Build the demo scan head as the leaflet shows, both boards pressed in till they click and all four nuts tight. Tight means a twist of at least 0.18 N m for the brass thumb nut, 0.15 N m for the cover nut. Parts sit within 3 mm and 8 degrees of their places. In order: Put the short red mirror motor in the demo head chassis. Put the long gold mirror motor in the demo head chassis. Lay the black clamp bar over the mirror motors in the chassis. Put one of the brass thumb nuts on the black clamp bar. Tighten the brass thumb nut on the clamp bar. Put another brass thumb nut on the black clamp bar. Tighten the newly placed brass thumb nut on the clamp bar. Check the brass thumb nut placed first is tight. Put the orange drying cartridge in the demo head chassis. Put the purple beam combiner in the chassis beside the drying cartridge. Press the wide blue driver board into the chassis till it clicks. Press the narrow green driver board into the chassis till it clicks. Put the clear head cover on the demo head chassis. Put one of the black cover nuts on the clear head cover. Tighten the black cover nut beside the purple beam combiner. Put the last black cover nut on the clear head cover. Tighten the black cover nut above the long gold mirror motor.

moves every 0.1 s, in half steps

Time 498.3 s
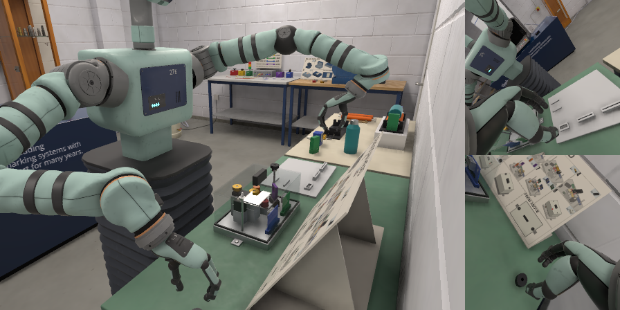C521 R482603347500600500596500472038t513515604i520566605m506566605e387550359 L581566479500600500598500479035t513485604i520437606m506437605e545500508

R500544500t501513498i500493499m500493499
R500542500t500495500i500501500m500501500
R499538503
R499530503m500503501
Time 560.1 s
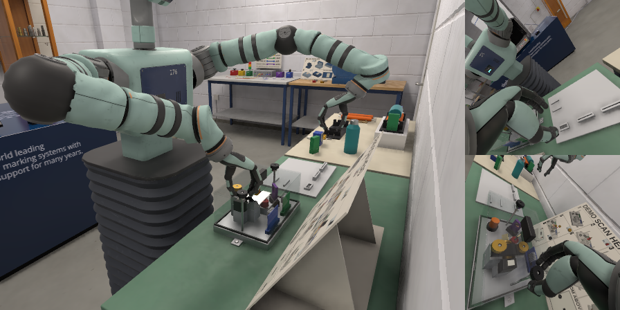C521 R506586407499600500599500514027t512519604i520558606m505559605e435516353 L581566479500600500598500479035t513485604i520437606m506437605e545500508

Rt500504500i500494500m500495500
Rt500504500i500494500m500495500
Rt500504500i500499500m500495500
Rt500504499i499496499m500498499
Rt501515495i498491497m500494497
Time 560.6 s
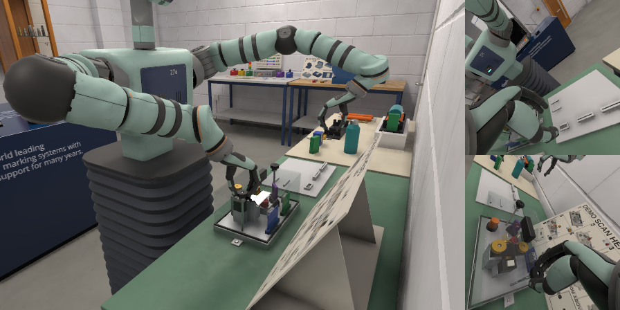C521 R506586407499600500599500514020t512522605i520554606m505555606e435516353 L581566479500600500598500479035t513485604i520437606m506437605e545500508

Rt502521493i498488496m499491496
R496498501499504498500
R496498501500536500500t502520493i498487496m499490496
R496498501500572500500
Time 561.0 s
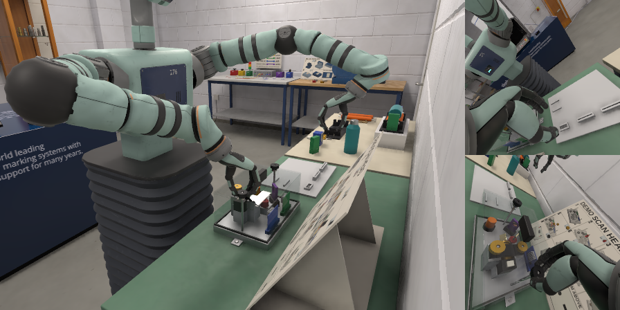C521 R505586407500600501600500503017t511524604i521554606m505555605e436517353 L581566479500600500598500479035t513485604i520437606m506437605e545500508

R496498501498590501500t504522492i497486495m500488495e564514523
R496498501498596501500t507525490i497485494m500486494
R497498499498596501500t510526489i496484493m500484493
R498496501498590501500t512526490i496483494m500486494e585480551
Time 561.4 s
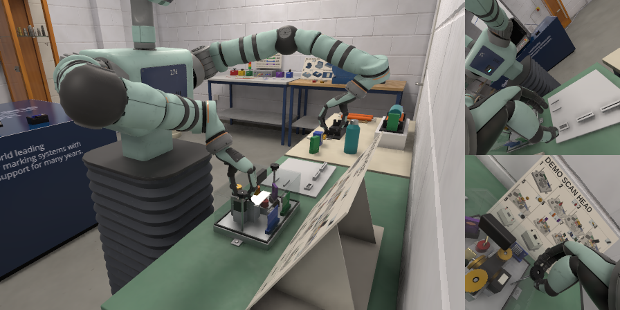C521 R505587407500600501578501438014t504527603i522553605m505553604e451519360 L582566479500600500598500479035t513485604i520437606m506437605e545500508

R497494503497558499500t515525490m500488495
R499494509497522499500i496482493m500492496
Rt511524490i497481493m499490496
hold
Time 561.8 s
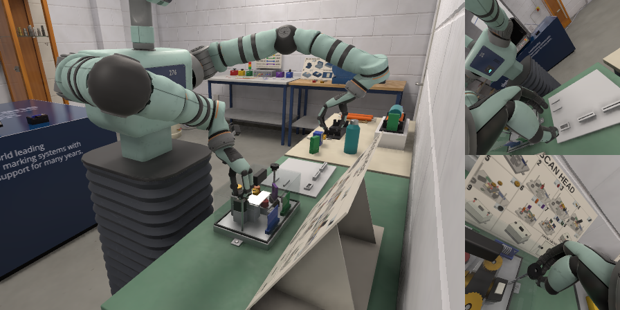C521 R504587406501600500559500419006t505532601i520554606m505547603e458516364 L581566478501600500598499478035t513485604i520437606m506437605e545500508

hold
Rt511518492i495482493m500494497
Rt508500500i497492497m500502500
Rt506483505i500505499m501512502
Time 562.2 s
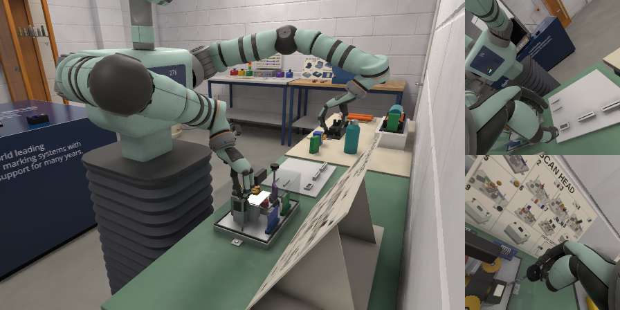C521 R505587405500600500559500419000t505542598i520551606m504546603e458516364 L581566478500600500598500479035t513485604i520437606m506437605e545500508

Rt506475506i500511500m501516502
Rt507471507i500512500
Rt510471505
Rt512478502i500503500m500503500
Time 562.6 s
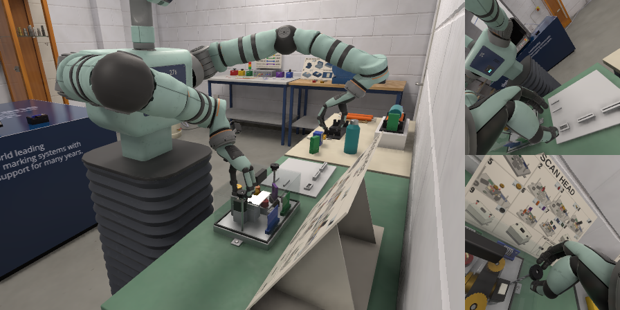C521 R505586407500600500559500420034t510516604i520563605m505562605e459516365 L581566480500600500598500479035t513485604i520437606m506437605e545500508

Rt504496501
Rt500505500
hold
hold
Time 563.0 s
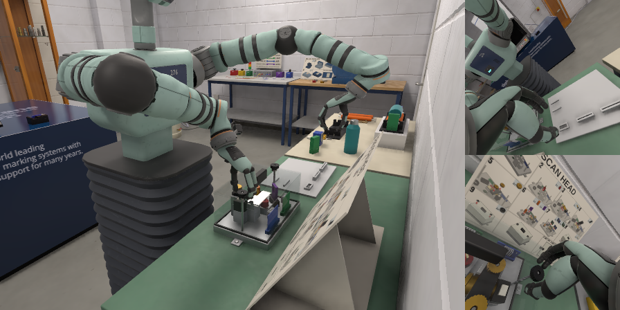C521 R506586407500600500559500420038t514513605i520564605m505563605e459516365 L581566479500600500598500479035t513485604i520437606m506437605e545500508

hold
Rt499501500
hold
hold
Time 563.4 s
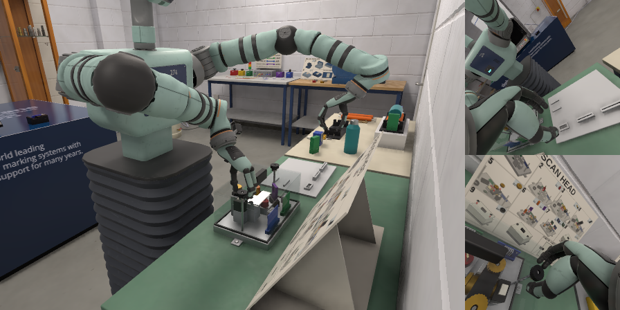C521 R505586407500600500559500420036t513515604i520563605m505563605e459516365 L581566479500600500598500479035t513485604i520437606m506437605e545500508

hold
hold
hold
hold
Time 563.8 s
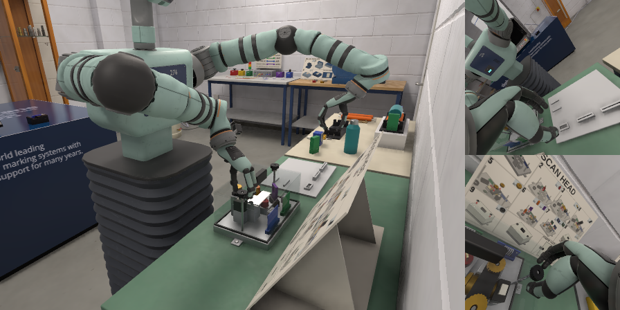C521 R505586407500600500559500420036t513515604i520563605m505563605e459516365 L581566479500600500598500479035t513485604i520437606m506437605e545500508

hold
hold
hold
hold
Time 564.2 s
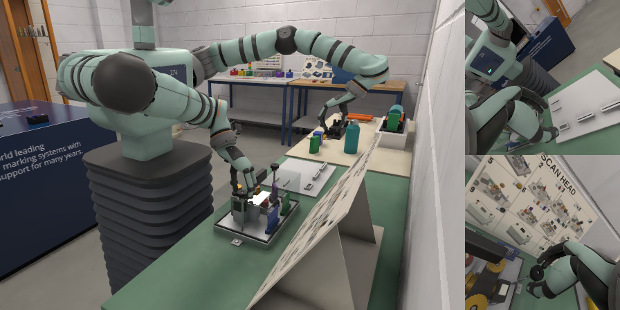C521 R505586407500600500559500420036t513515604i520563605m505563605e459516365 L581566479500600500598500479035t513485604i520437606m506437605e545500508

hold
hold
hold
hold
hold
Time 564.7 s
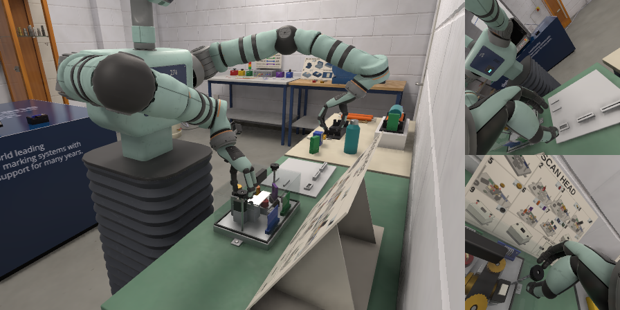C521 R505586407500600500559500420036t513515604i520563605m505563605e459516365 L581566479500600500598500479035t513485604i520437606m506437605e545500508

hold
hold
hold
R498480501t500495500i500505500m500506500
R496460500500498500500t500489500i500511500m500512500
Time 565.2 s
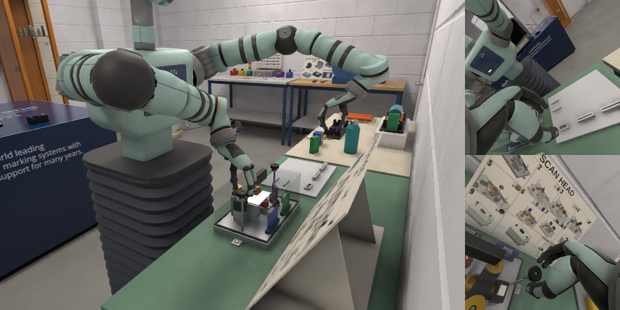C521 R505584407500600500560500420041t512513604i520566605m505566605e458514365 L581566479500600500598500479035t513485604i520437606m506437605e545500508

R489450500500486500500t500484500i500516500m500516500
R483450500500474500500t500482500i500518500m500517500
R479460501500468500500t500484499m500516500
R478470499500464500500i500509499
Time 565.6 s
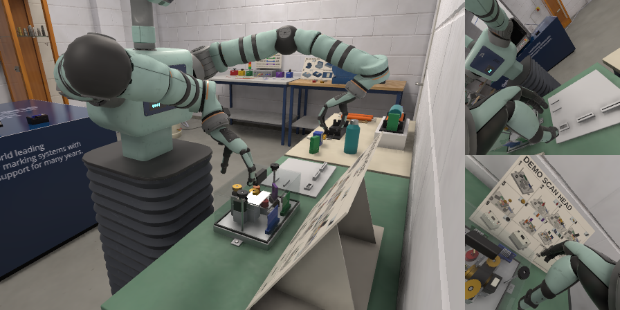C521 R502574407500600500575500433081t512493604i520586605m505587606e451509361 L581566479500600500598500479035t513485604i520437606m506437605e545500508

R478476499500464500500
R478478499500464500500t500498499
R478478499500464500500
R477480500500464500500
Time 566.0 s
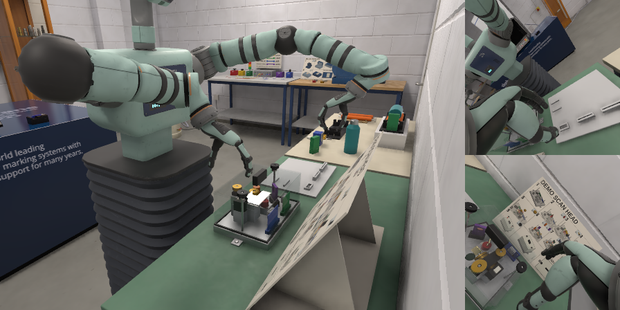C521 R498570407500600500590500457081t512490603i520587605m505590605e440509355 L581566479500600500598500479035t513485604i520437606m506437605e545500508

R479482501500468500500
R484484504500472500500e458516484
R487484505500474500500e460588483
R486486503501476502500e460672491
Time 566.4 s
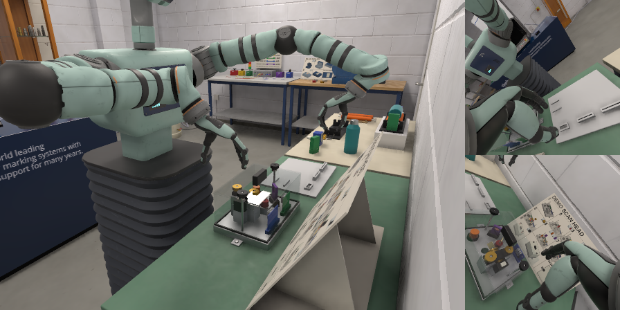C521 R494566408500600499598500478081t512490603i520587605m505590605e430517351 L581566479500600500598500479035t513485604i520437606m506437605e545500508

R484488497500476500500e467694514
R483488496500476500500e479668536
R480484499500474500500e490642548
R479480501500468500500e493604545
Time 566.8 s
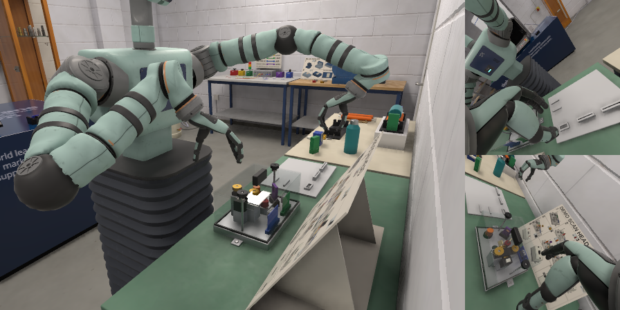C521 R491563407500600501600500498081t512490603i520587605m505590605e425553357 L581566479500600500598500479035t513485604i520437606m506437605e545500508

R477480502500464500500e490554525
R477480502500464500500e488518507
R477480502498464501500e487504500
R479478501498464501500e491502499
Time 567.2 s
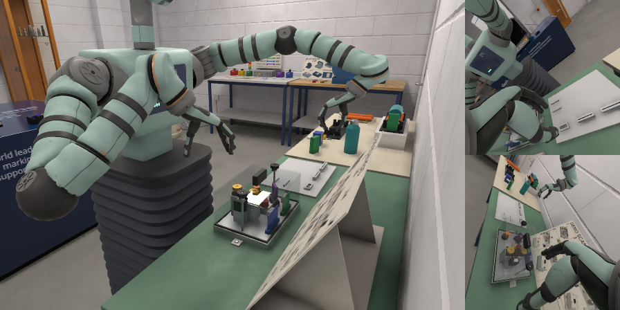C521 R486559407500600500596500526081t512490603i520588605m505590605e422560360 L581566479500600500598500479035t513485604i520437606m506437605e545500508

R479478501500464500500
R482482503500468500500
R488486502500480500500
hold
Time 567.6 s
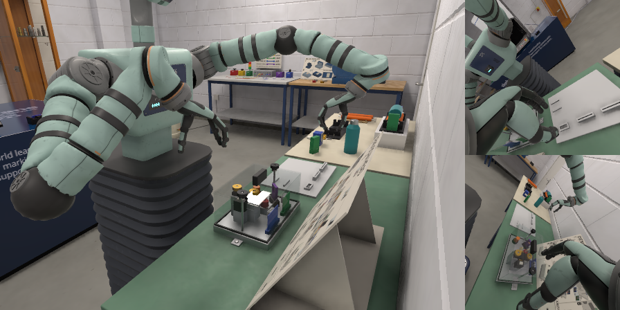C521 R483556407501600500589499545081t512490603i520588605m505590605e420559360 L581566479500600500598500479035t513485604i520437606m506437605e545500508

hold
R498498501
hold
hold
hold
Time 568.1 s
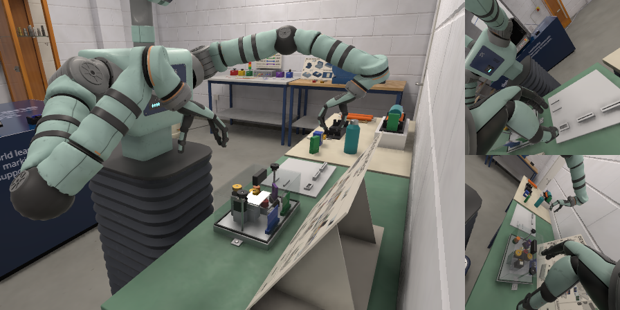C521 R483556407500600500590500544081t512490603i520588605m505590605e420559360 L581566479500600500598500479035t513485604i520437606m506437605e545500508

hold
hold
hold
hold
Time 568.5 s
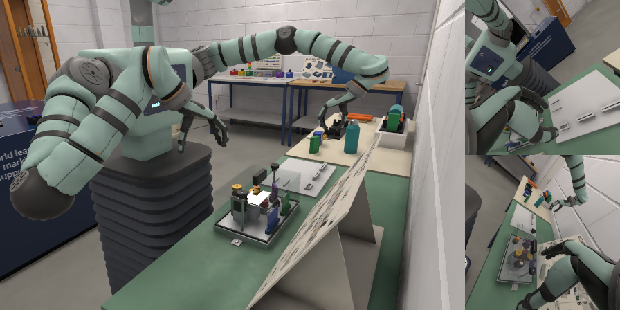C521 R483556407500600500590500544081t512490603i520588605m505590605e420559360 L581566479500600500598500479035t513485604i520437606m506437605e545500508

hold
hold
hold
hold
